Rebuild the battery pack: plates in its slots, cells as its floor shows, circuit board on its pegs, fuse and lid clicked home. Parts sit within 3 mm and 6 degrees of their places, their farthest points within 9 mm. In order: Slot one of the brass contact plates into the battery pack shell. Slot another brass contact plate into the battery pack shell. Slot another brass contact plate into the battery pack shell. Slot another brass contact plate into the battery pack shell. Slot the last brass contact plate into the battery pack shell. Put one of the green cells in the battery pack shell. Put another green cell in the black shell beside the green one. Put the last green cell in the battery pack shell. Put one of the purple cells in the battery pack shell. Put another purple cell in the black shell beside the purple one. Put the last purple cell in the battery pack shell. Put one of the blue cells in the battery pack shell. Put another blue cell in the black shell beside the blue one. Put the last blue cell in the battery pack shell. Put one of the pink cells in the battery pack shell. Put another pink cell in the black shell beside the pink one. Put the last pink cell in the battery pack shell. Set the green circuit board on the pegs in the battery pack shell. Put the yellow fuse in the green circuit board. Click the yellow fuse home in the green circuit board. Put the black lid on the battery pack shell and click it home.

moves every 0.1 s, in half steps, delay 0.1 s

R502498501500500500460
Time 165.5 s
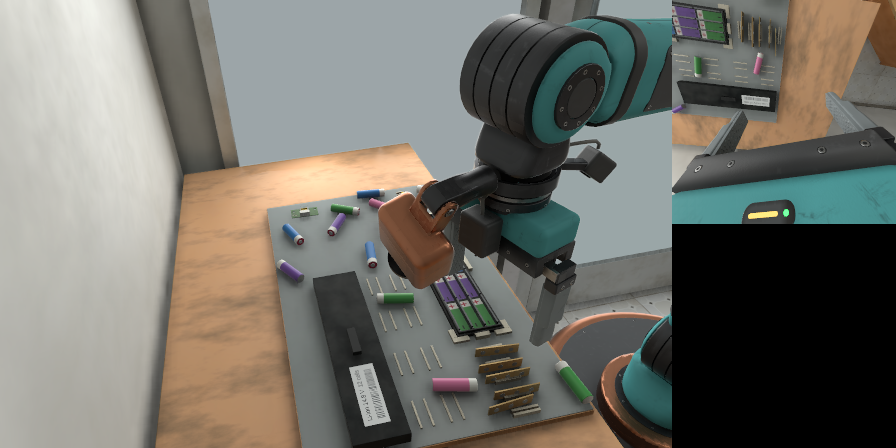C536 R537598344500600500552500415110

R504502505500500500460
R505506508500502500460
R512526522500508500460
R521550539500514500470
R532580559500522500500
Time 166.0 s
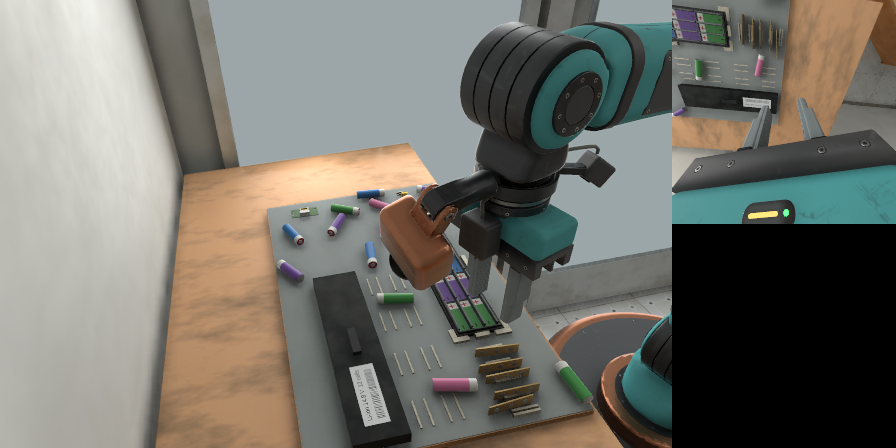C536 R539602347500600500549500413027

R540602575500526500500
R546616585499530502500
R546622590499532502500
R548624589499534502500
R547624589500534500500
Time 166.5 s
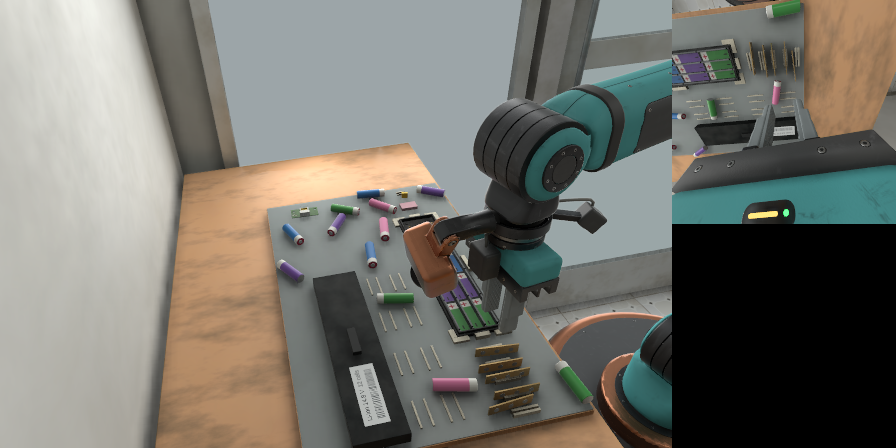C536 R548628365500600499528499404027

R543614581502530501500
R537596570502526500500
R527570552502518500500
R517542533500510500500
R510522515500504500500
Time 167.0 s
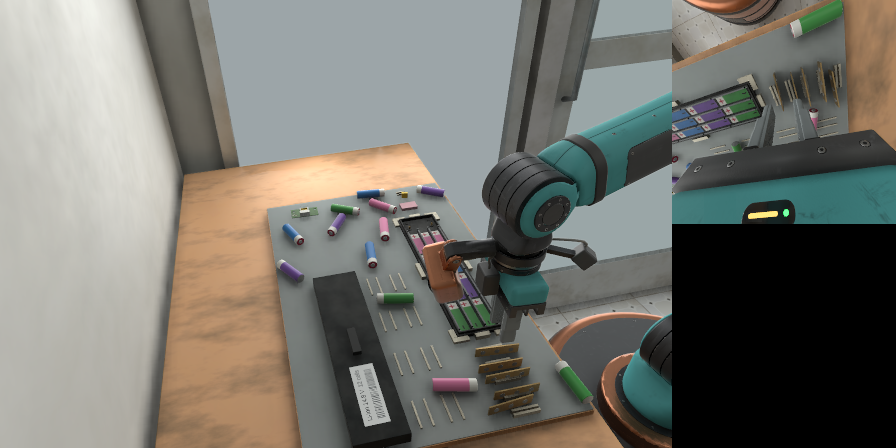C536 R555648379500600500510500401027

R505510507
R502506502
R500504500
R502502500
hold
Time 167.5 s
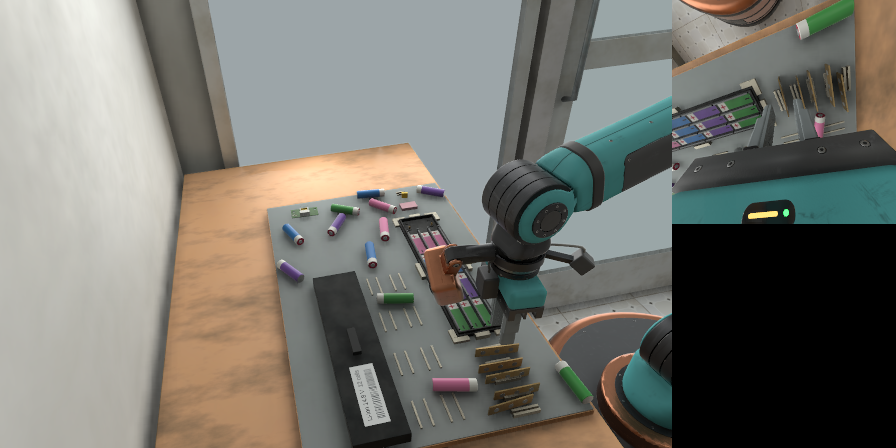C536 R556650380500600500510500400027

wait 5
R504496500
hold
hold
hold
R500500500500500500485
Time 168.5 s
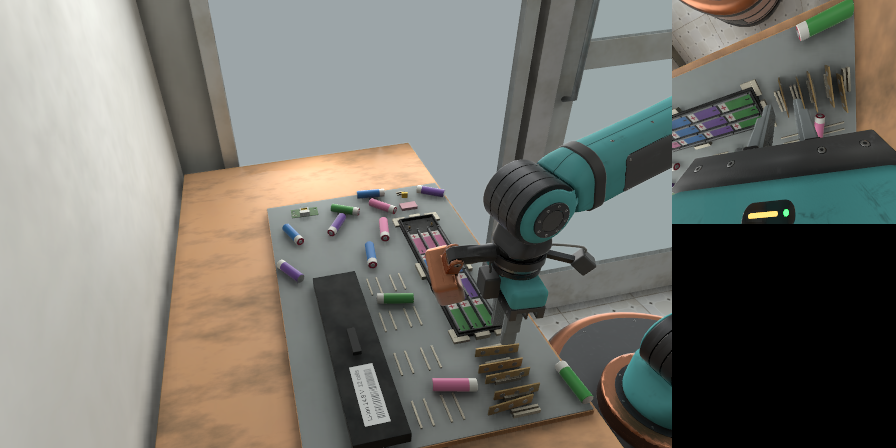C536 R556650380500600500510500400027

R500504500
R500510502
R500520502500498502500
R500528502
R500534500
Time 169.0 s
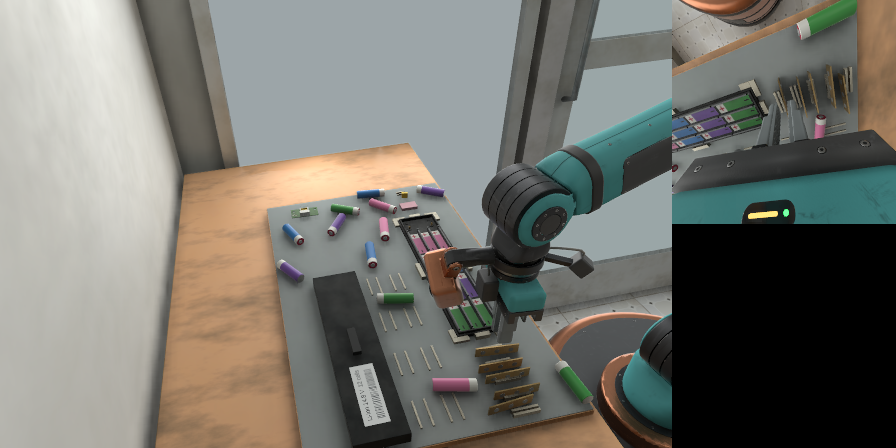C536 R556653380500600500510500401012

R500534500
R500528500
R502520502
hold
R502502500
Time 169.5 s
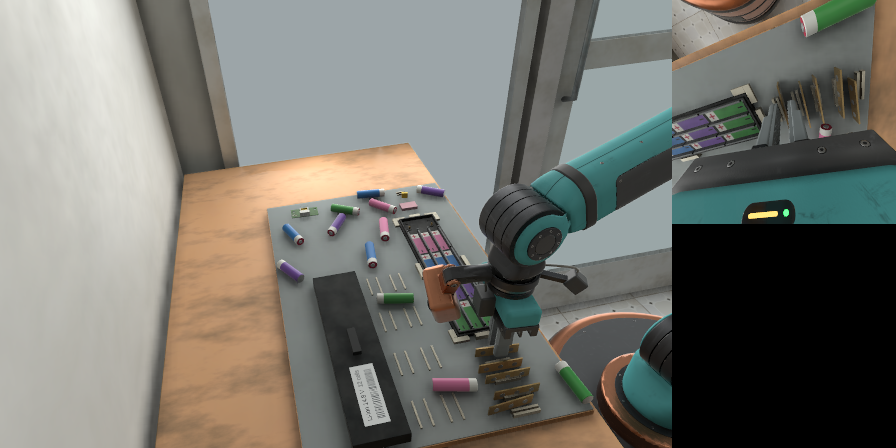C536 R555659380500600500511500401012

hold
hold
R502498500500500500488
hold
hold
hold
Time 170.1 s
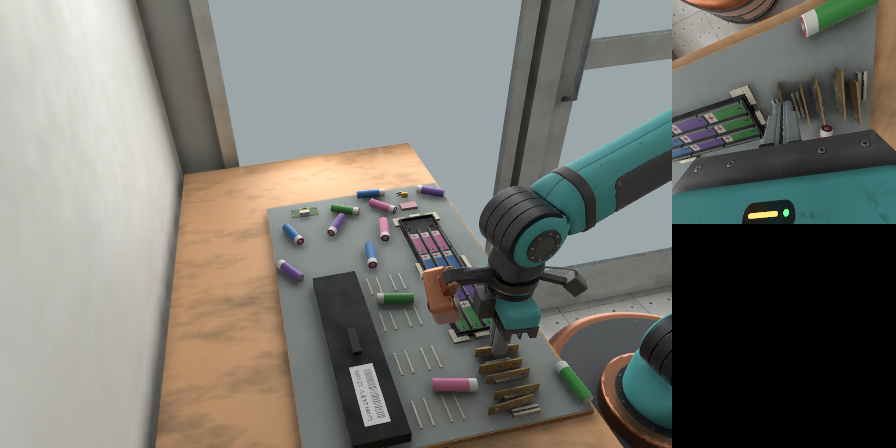C536 R555660380500600500511500401001

R502494500
R502488500
R502478502
R502470502
R499466508
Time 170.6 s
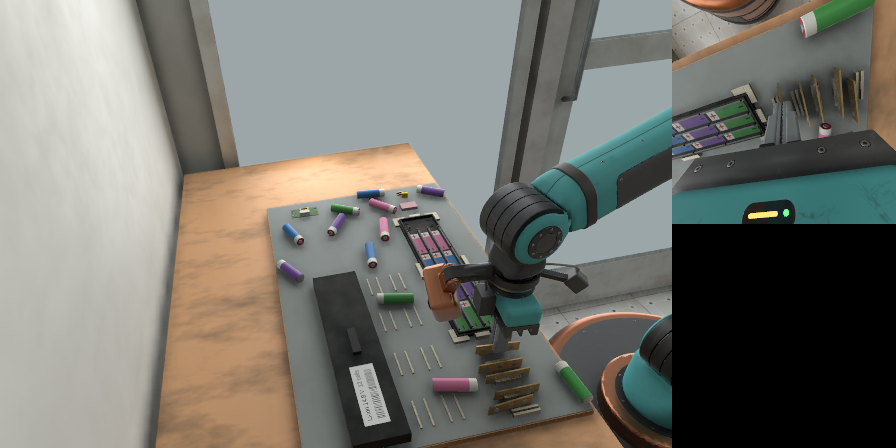C536 R555657380500600500511500401001

R498468518500498500500
R491474543
R484484577500498500500
R478492610500496500500
R472498636
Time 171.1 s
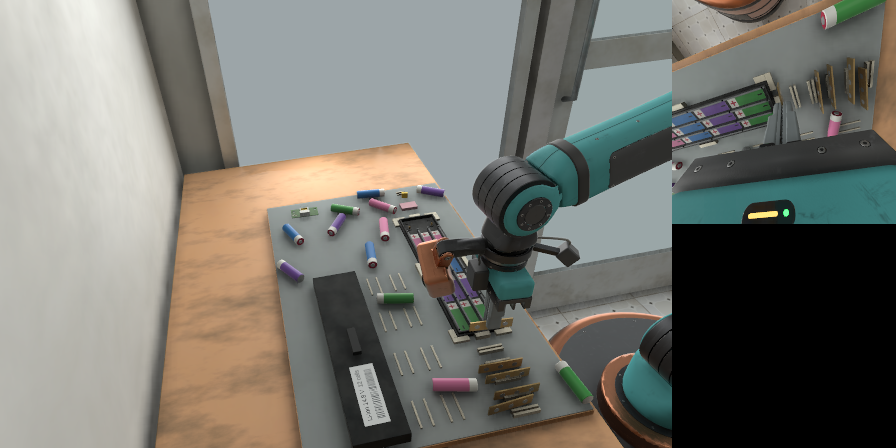C536 R553652391500600499512499401001

R468498649502494500500
R466500655502494500500
R467498655502494500500
R467498655502496500500
R468498657502496500500
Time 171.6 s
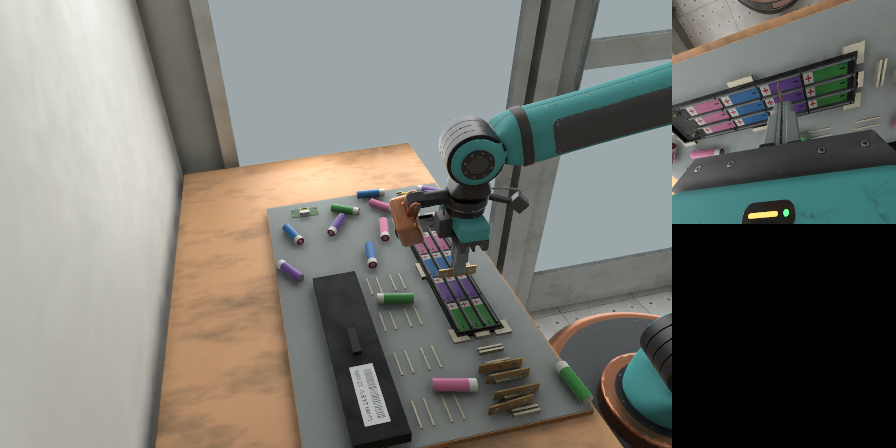C536 R545652424500600499516499401001

R467498657502494500500
R470500647
R473498631502494500500
R479500604
R487504571
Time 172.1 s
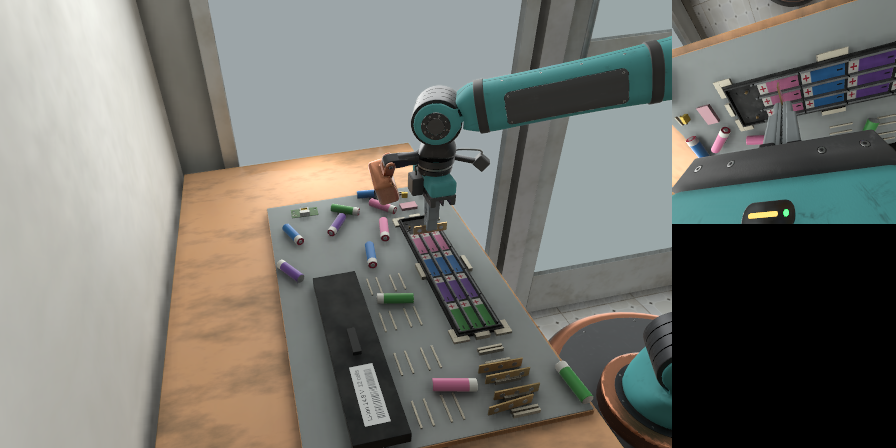C536 R538652455500600499520499402001

R495508538
R499512514
R501514504
R502512500502500500500
R502508500
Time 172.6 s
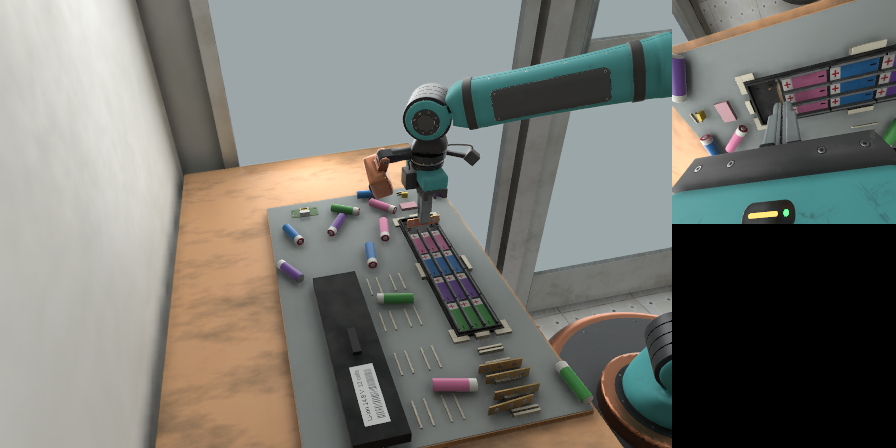C536 R537655460500600500520500402001

hold
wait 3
R504498499
R507500497500498500500
R507504497
R504508499
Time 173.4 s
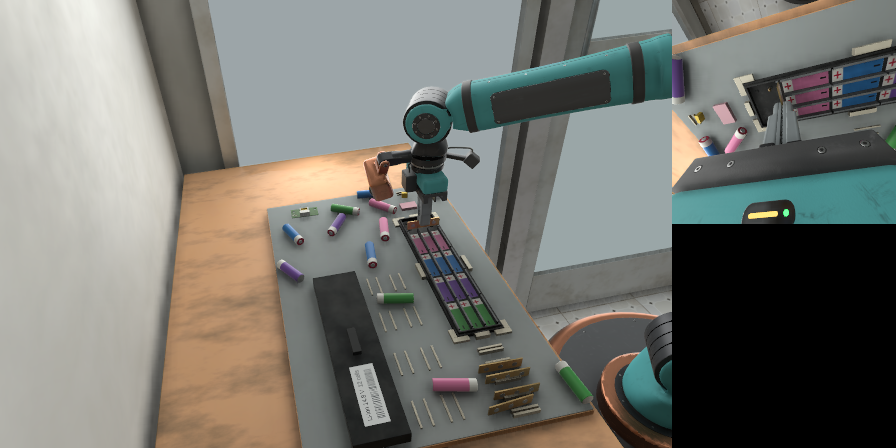C536 R538656460500600500520500402001

R502510498
R502512500
R502512498
R502516500
R502514498
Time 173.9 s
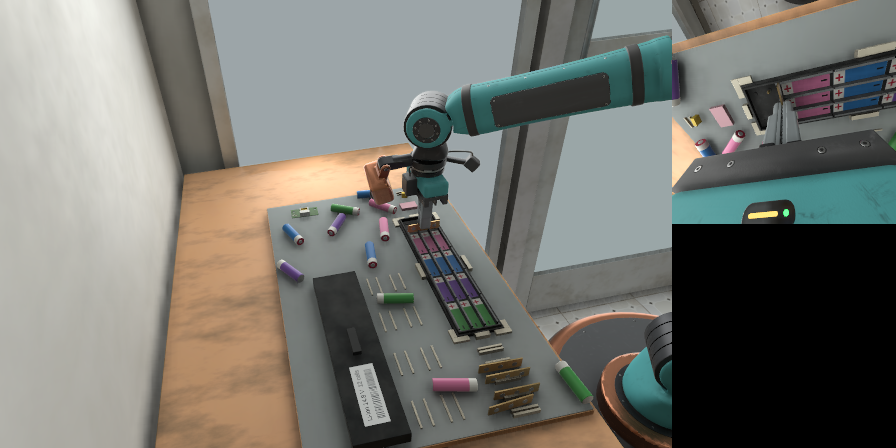C536 R538658460500600500521500402001

R504516499
R504518499
R504522499
R502498500500500500500
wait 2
R504498499
hold
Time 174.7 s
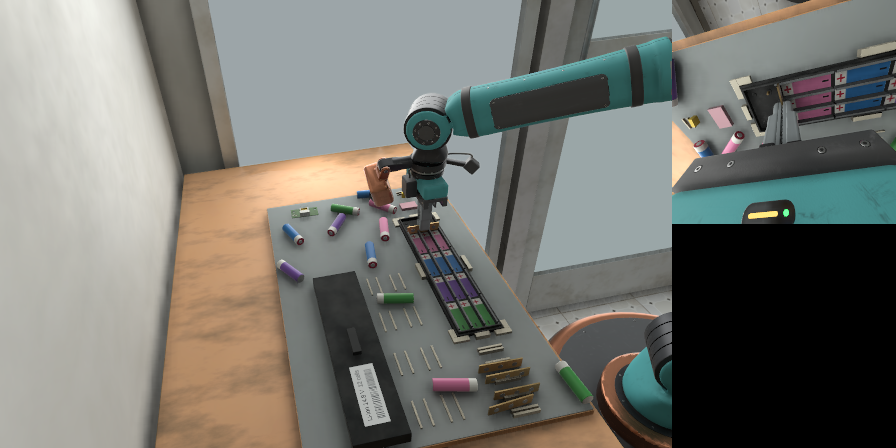C536 R538659460500600500521500402001

hold
R504498499500500500526
hold
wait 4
R502490500
R502484498
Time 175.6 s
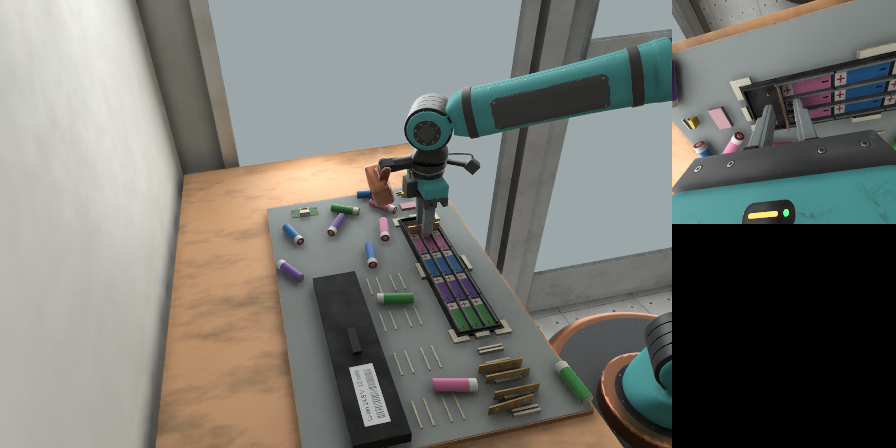C536 R538659460500600500521500402027

R503474496
R504472489
R509474467500502500500
R515480438
R523486399
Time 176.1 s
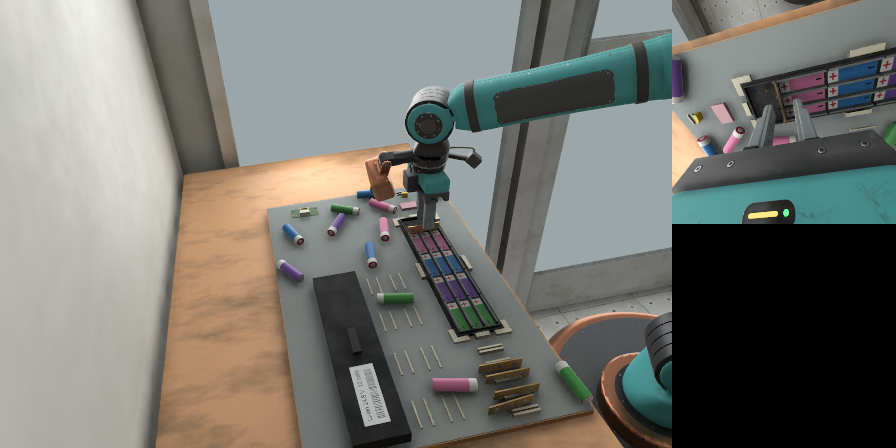C536 R538654457500600500520500402027

R528492371498502500500
R532496351
R533496344498504500500
R534498339
R533496339
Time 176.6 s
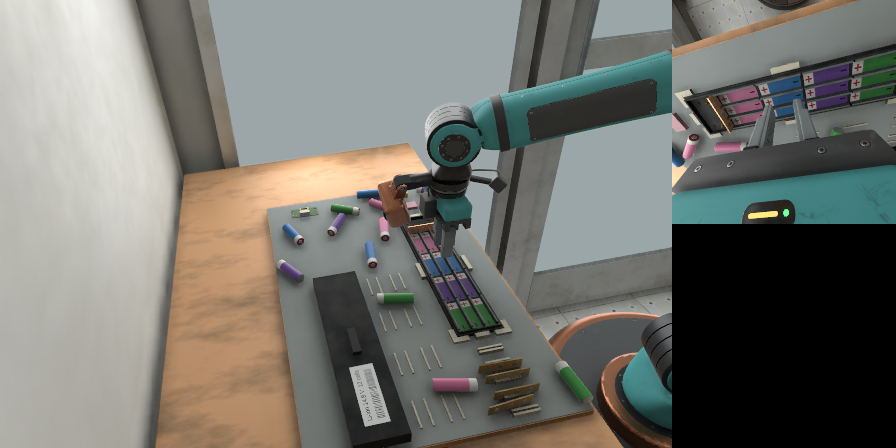C536 R544653427500600500518500402027

R534498339498502500500
R534498339498504500500
R535498340
R533496345
R529496363498502500500
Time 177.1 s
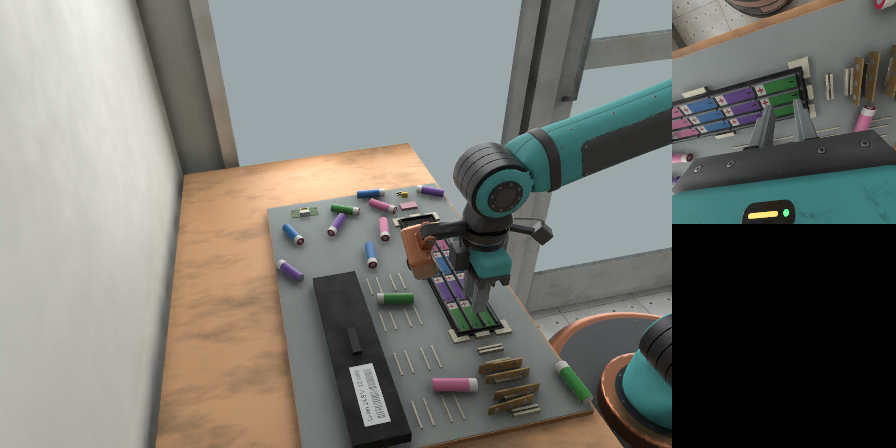C536 R551653392500600501516501401027

R525498387
R517498424
R511500457
R505502483
R503506494
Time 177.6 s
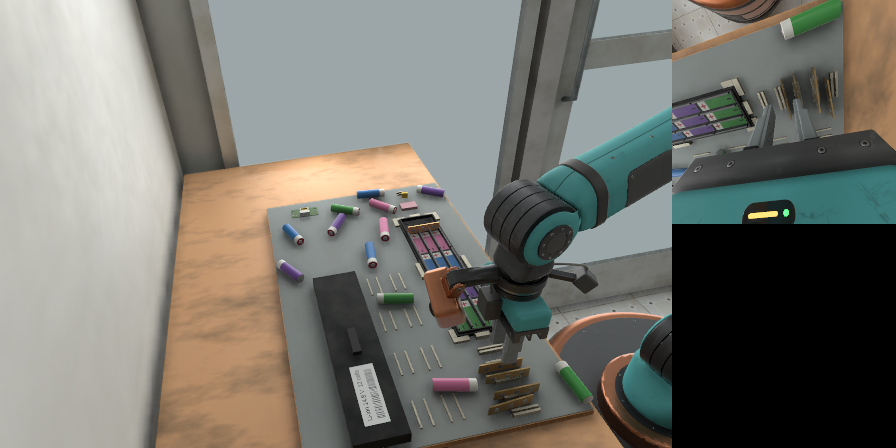C536 R555653372500600500516500401027

R500506498
R500504500
hold
R502500502
hold
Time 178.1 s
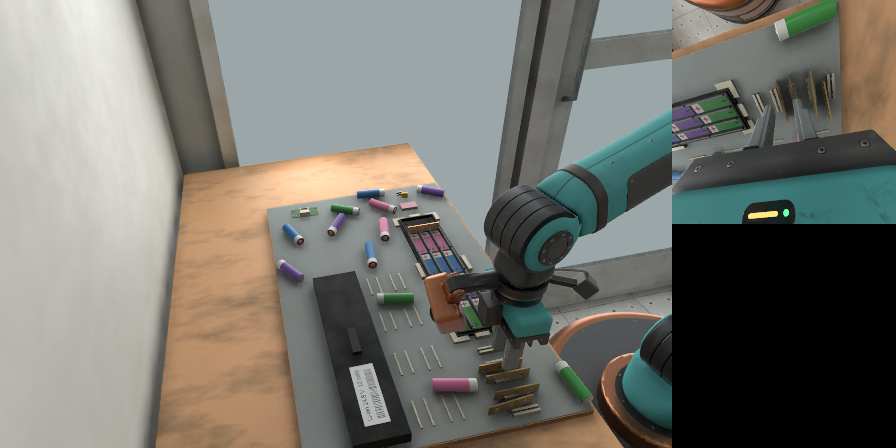C536 R555654372500600500516500401027

hold
R502498500
R502498500500500500482
hold
hold
hold
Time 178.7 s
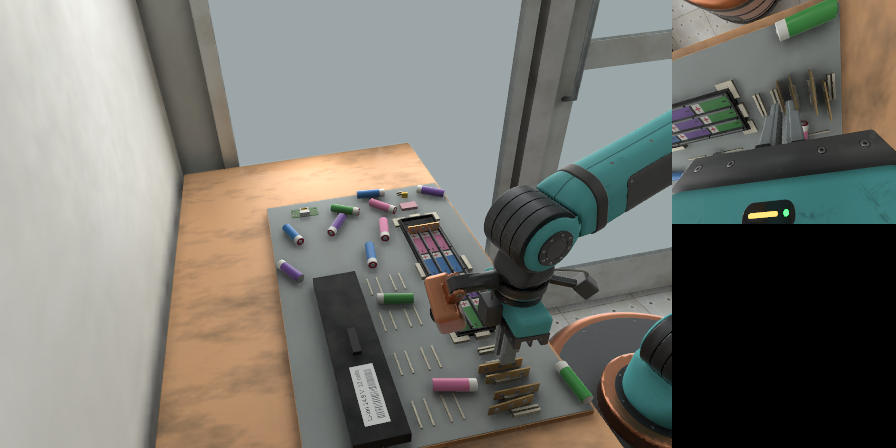C536 R555655372501600500516500401007

hold
R502502502
R500508502500498500500
R500516502
R500522502500496502500
R502520502
R502516502
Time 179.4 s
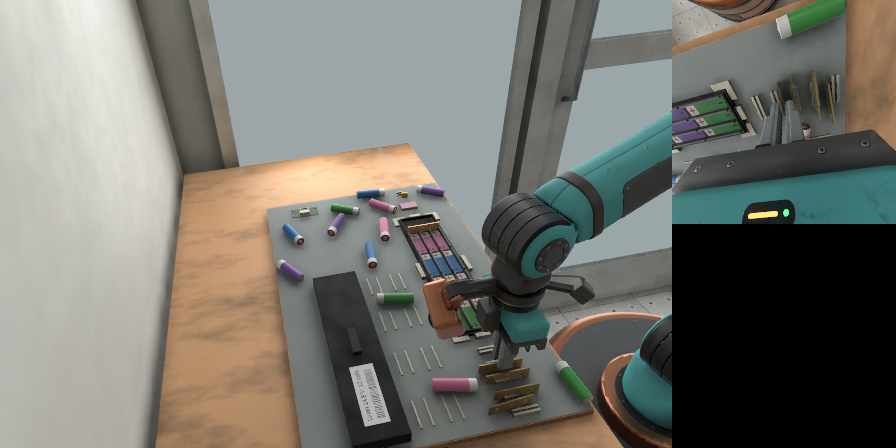C536 R555658372500600500517500402007

hold
hold
hold
hold
R502498500500500500493
hold
